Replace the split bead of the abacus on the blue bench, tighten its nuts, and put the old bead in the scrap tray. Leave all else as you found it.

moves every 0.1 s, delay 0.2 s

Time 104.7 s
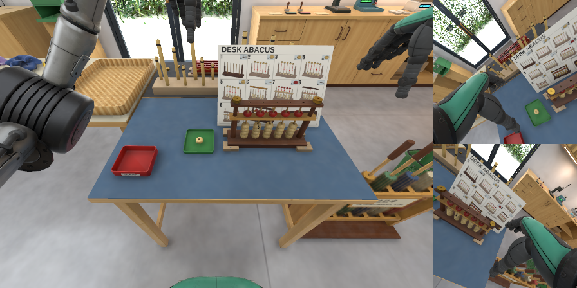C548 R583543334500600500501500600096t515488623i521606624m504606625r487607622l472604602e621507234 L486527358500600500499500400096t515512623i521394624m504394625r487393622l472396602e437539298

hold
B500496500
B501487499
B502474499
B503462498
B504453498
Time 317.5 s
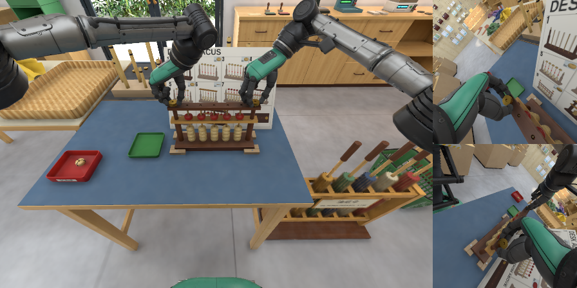C548 R528575361500600500404500472022t515530625i524566626m507568625r490540566l479539559e578536294 L466573359500600500596500473020t515472624i524437626m506437626r490460566l479461560e428519295

R500499500500525500500t501508498i499494499m499494499r500500497l501501497 L500499500500524500500t501486496i499508498m500506498r500500497l501500497
R500499500500525500500t502511497i499494498m499494498r500500497l501501498 L500499500500524500500r500500497
R500499500500525500500t502512497i499493498m499493498r500500497l500500498 L500499500500525500500r500500497l501499498
R500499500500525500500t502514496i499493498r500500497l500500498 L499499500500525500500r500500497l500500498
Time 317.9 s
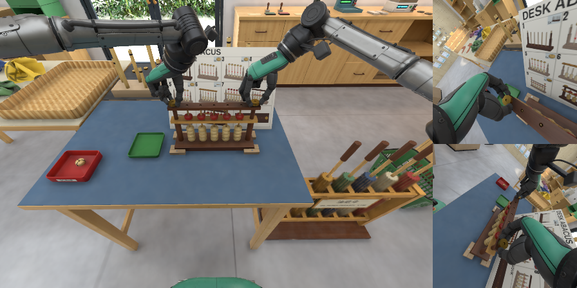C548 R528575361500600500400500505019t514530624i524563625m507566625r490540563l479540557e589538290 L466573359499600500582501443018t516471624i524438625m506437625r490460563l479461556e420518292

R500499500500524500500t502515496i499492498m500492498r500500497l500500498 L499500500500524500500
R499499499500524500500m500492497r500501497l500501498 L499500500499524499500t500485496m500506498r500499497l500500498
R499499499500525500500t502516495i498491497m500491497l500501498 L499500500499524499500t500483495i498509497m500507497
R500500500500525500500r500501498l500501498 L499500500500525500500t500480494i498510497m499508497
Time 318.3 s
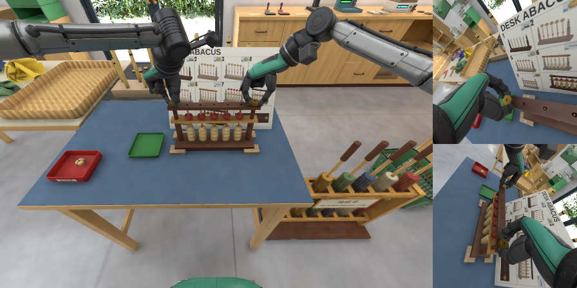C548 R528575361500600500408500540018t514531624i524562625m506565625r490540560l479540554e596537285 L466573360499600500557501418018t517471624i524438625m506438625r491460559l479461554e411518289

R500500500500525500500r500501498 L499500500500525500500i498511496m499508496r499499499l500499499
R500499500500525500500l500501499 L499500500500524499500
R500499500500523500500r499501499 L499500500500522499500t499480493r499499499l500499499
R500500500500518500500 L499500500500517500500
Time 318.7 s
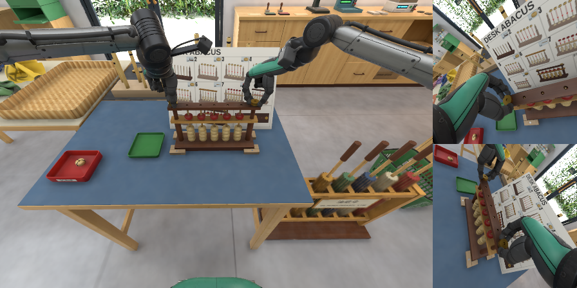C548 R528575361500600500428500569018t514531624i524562625m506565625r490541557l478541552e600535282 L466573360499600500525500403017t518471624i524438626m505439624r490459557l479460552e403520285

R500499500500512500500 L499499500500512500500
R501499500499509500500t504518494i498491497r500501500 L499499500500509500500r500498499l500499499
R500500500500497500500i498490497m500490496 L500500500500497500500
hold
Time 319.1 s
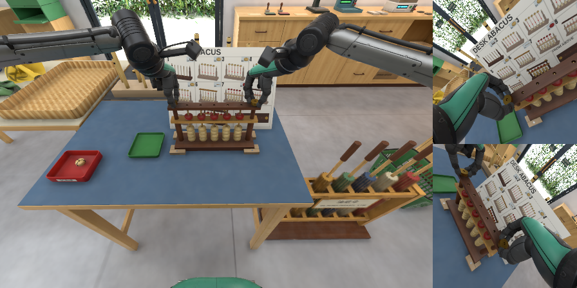C548 R527575361499600500448499586018t513531624i524562625m506565625r490542556l478542551e601534281 L466573360499600500500500400016t520470624i525438625m505440624r490458556l478459551e398522282

hold
Rt503519494
hold
R500500500500503500500 L500499500500503500500
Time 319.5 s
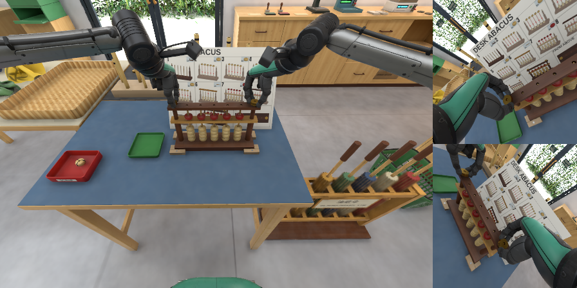C548 R527575361499600500446499584018t514531624i524562625m507565625r490543556l478542551e601534281 L466573360499600500502500400016t520470624i525438625m505439624r490457556l478458550e398522282

R500500500500510500500 L500500500500510500500
R500500500500516499500 L500500500500515499500
R500500500499518499500 L499500500500518499500
R500500500499515499500t505520493 L499499500500515499500
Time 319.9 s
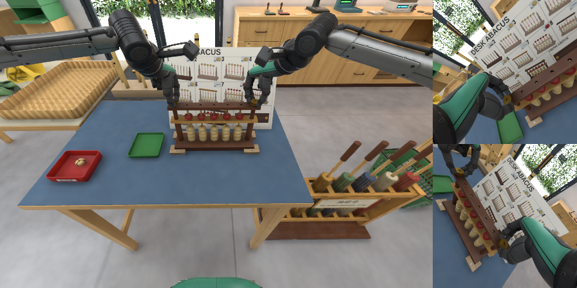C548 R527575361499600500454499589017t512531624i524561625m507565625r490543556l478542551e601534281 L466573360499600500494500400016t521470624i525438625m505439624r490457556l478458550e398523281

R501500500500509499500 L500499500500509500500
hold
hold
R501500500500500500500t506519494m499488496
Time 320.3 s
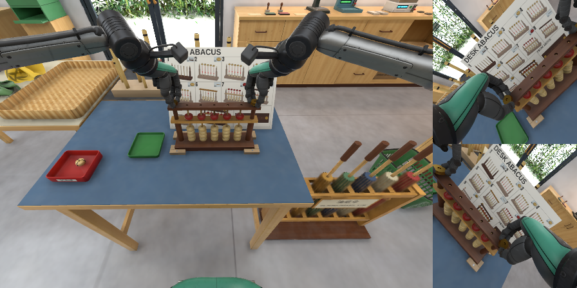C548 R527575361500600500470500595017t512531624i524561625m507566625r490543556l478542551e600533282 L466573359500600500477500403016t522469624i525438625m505439624r490457556l478458550e395525280

R501500500500503500500 Lt493482494
R502500501500508500500
R502500501500511500500
R502500500500511500500
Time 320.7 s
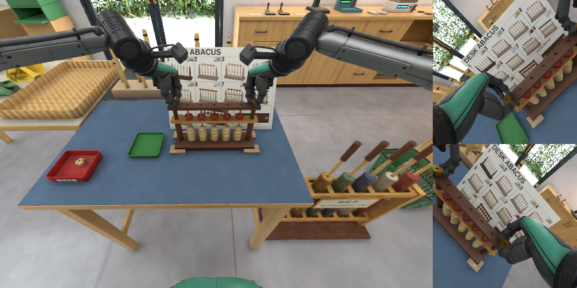C548 R527575361500600500473500596016t515532624i524560625m507565625r490543556l478542551e600533282 L466573359500600500477500403016t522470624i525438625m505439624r490457556l478458550e395525280

R502500500500508500500
Rt502519493i498492497m499488495
hold
hold
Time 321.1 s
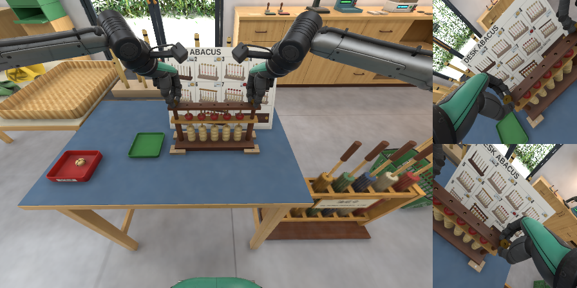C548 R527575361499600500485499599016t515531624i524560625m507565625r490543556l478542551e599533283 L466573359500600500477500403016t522469624i525438625m505439624r490457556l478458550e395525280

R502500500499503499500 L499500500500502500500t492482494i498511497
R502500500499508499500 L499500500500508500500
R502500500500513499500 L499499500500513500500
R502500500500515499500 L499500500500515500500
R502500500499514499500 L499500500500513499500
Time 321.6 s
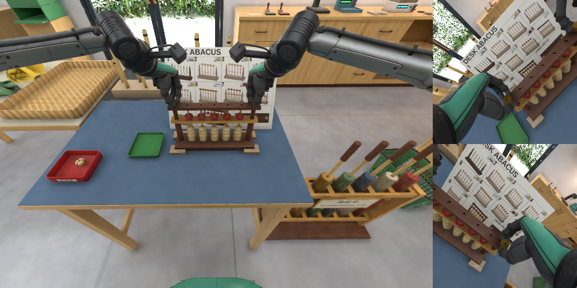C548 R527575361500600500490500599016t514532624i524560625m507566625r490543556l478542551e597532284 L466573360500600500472500404016t522470624i525438626m505439624r490457556l478458550e395525279

R502500500499508500500i499494498 L500500500500508500500
hold
hold
R501500500500500500500
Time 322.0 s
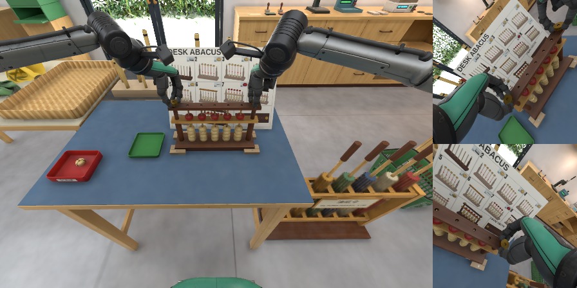C548 R527575361500600500507500600016t513532623i524559625m507566625r490543556l478542551e595532286 L466573360500600500457500410016t518470624i525437626m505440624r490457556l478458550e394527278

hold
hold
Lt497481494m501506498
R500500500
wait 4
R502499500500501500500t503510497i499497499m499492497 Lt498489497i498507498m500503499
R503499500t500501500i500499500m500499500 L500499500500501500500t500499500i500501500m500501500
Rt500499500i500501500m500501500 Lt500501500i500499500m500499500
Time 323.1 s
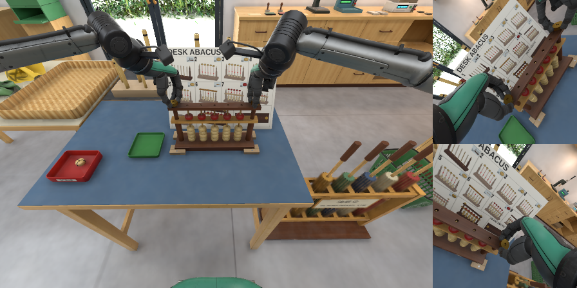C548 R526575361500600500507500600016t513532623i524559624m507566625r490543556l478542551e595532286 L466573360500600500456500410017t519470624i525437626m506440624r490457556l478458550e393527278

Rt500499500i500502500m500502500 Lt499501500i500499500m500498500
Rt500499500i500502500m500502500 Lt499502500i500498500m500497500
R501497500t500498500i500502500m500502500 L501497500t499502500i500498500m500497500
R501487500t501492500i500510500m500507500r500498502l500499501 L501487500t498508500i500491499m500491500r500501502l500501501
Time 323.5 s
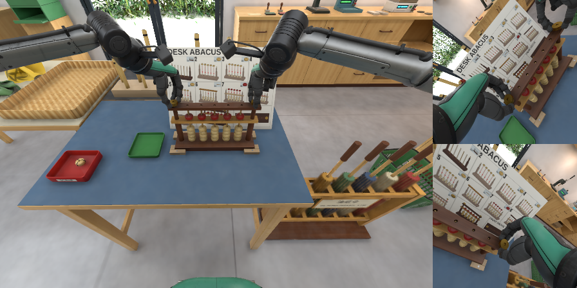C548 R527575361500600500507500600021t512529624i525561625m507568626r490543556l478542551e595532286 L466573360500600500456500410021t519473624i525435626m506438624r490457556l478458550e393527278

R501475498t502487500i500518499m500512499r500498506l501498505 L500475499t497512500i499487499m500486501r500502506l501502505
R506465491t502483500i499520500m500515499r500500505l500499503 L494465492500495500500t497516500i499484499m500483501r500501504l500502504
R512461483500498500500m500509500r500500503l501499505 L487462483500489500500t498511500m500487501r500503504l501501506
R523470471500497499500i499505500r500500502l501499504 L478469471500485500500m500493500r500502504
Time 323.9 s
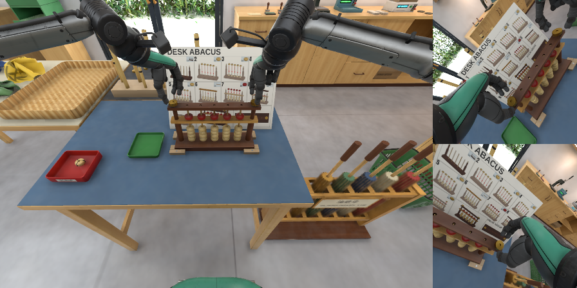C548 R527568360500600500507500600043t514519624i525576625m507578625r490541560l478540554e595530286 L465567359500600500456500410042t517482624i524424626m506426625r490458560l478460554e393525278

R531481462500497499500i500501500r500500502e533494470 L471481462499484500500l501500504e475493469
R533489458500497500500r500500502l500500502e536498464 L468489459499484500500r500500502
R531491460r500500502l500500501e531499464 L469492461499484500500r500500502
R527494465499498500500r500500502 L473494465499486500500
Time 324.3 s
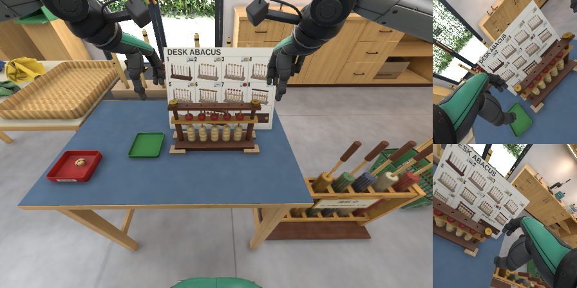C548 R538557348501600501504499600060t514509624i524584625m507584625r490541563l479539558e604527278 L456556347500600500476500403060t515491624i524416625m506416625r490460564l479461559e386522270

R523494471499498500500 L477494471499489500500r500499501
R519496477499498500500r500499501 L482497477499491500500
R515497483 L486497482499493500500
R508498491 L492498490499496501500
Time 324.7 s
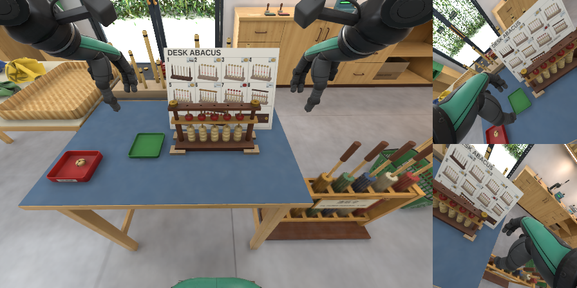C547 R548554335500600501501499600061t514509624i524585625m507584625r490541565l479539559e616528264 L445553334501600501495501400060t515491624i524416625m506416625r490460566l479460559e378523257

hold
R500500500
L500500500499500500500
hold
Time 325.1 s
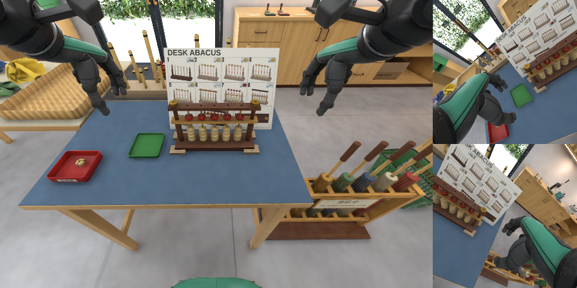C547 R551554331500600501501499600061t514509624i524585625m507584625r490540566l479539559e619528258 L442553330500600500500500400060t515491624i524416625m506416625r490460566l479460559e376524253

hold
hold
hold
hold
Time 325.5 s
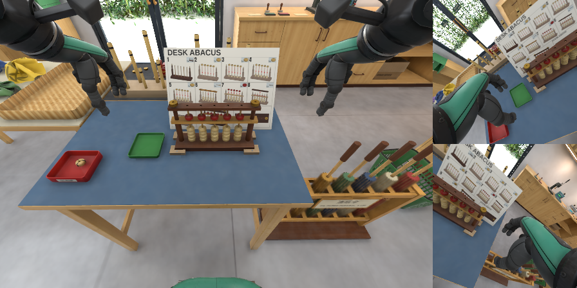C547 R551554331500600500501500600061t514509624i524585625m507584625r490540566l479539559e619528258 L442553330500600500500500400060t515491624i524416625m506416625r490460566l479460559e376524253

hold
hold
hold
hold
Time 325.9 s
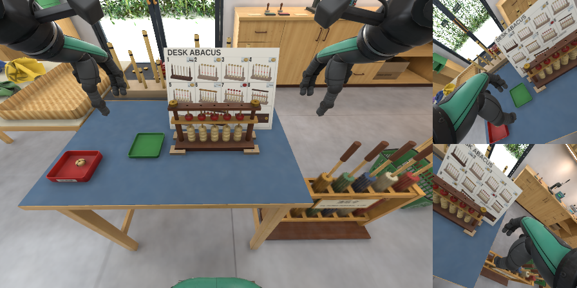C548 R551554331500600500501500600061t514509624i524585625m507584625r490540566l479539559e619528258 L442553330500600500500500400060t515491624i524416625m506416625r490460566l479460559e376524253

hold
hold
